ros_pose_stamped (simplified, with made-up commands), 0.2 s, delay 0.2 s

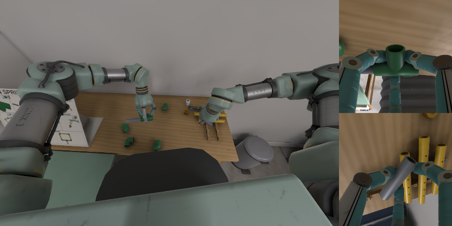R 420 -236 80, 26 -3 -97, 65 -74 20, 36, tips 0 -9 148, 26 23 147, -26 23 147. L 478 74 74, -36 0 -93, 46 -87 -18, 30, tips 0 22 145, 17 -11 146, -22 -14 146. Base. Head -7 53. Camera 100 -10 599, 60 -7 -80, -12 -99 0
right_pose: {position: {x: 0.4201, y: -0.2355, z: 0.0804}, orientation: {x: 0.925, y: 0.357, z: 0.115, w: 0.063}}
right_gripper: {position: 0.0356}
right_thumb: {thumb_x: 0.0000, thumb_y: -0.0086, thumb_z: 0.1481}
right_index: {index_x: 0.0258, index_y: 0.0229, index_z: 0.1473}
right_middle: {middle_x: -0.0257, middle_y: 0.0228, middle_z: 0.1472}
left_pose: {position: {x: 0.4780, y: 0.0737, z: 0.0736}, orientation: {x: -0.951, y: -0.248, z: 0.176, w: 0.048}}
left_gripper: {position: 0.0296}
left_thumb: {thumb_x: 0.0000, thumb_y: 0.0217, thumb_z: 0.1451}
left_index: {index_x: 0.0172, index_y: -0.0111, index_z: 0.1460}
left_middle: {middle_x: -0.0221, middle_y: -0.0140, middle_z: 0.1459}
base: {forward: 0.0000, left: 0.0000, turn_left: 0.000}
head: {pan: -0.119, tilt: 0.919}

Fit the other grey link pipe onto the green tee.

right_pose: {position: {x: 0.4286, y: -0.2045, z: 0.0845}, orientation: {x: 0.974, y: 0.186, z: 0.125, w: 0.038}}
right_gripper: {position: 0.0203}
right_thumb: {thumb_x: 0.0000, thumb_y: 0.0110, thumb_z: 0.1374}
right_index: {index_x: 0.0247, index_y: 0.0126, index_z: 0.1465}
right_middle: {middle_x: -0.0248, middle_y: 0.0120, middle_z: 0.1461}
left_pose: {position: {x: 0.4783, y: 0.0737, z: 0.0738}, orientation: {x: -0.951, y: -0.248, z: 0.176, w: 0.048}}
left_gripper: {position: 0.0147}
left_thumb: {thumb_x: 0.0010, thumb_y: -0.0049, thumb_z: 0.1301}
left_index: {index_x: -0.0238, index_y: 0.0049, index_z: 0.1130}
left_middle: {middle_x: 0.0218, middle_y: 0.0080, middle_z: 0.1079}
head: {pan: -0.121, tilt: 0.919}
